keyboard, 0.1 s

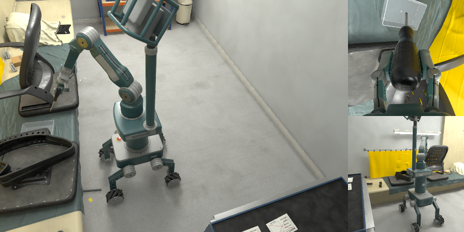R -695 1134 1136, -46 86 -23, -67 -51 -54, 31. Base. Camera 1569, 7 75 65, 100 -9 0

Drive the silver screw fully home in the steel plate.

> a1 f1 s18 i4 q10 j1 x31
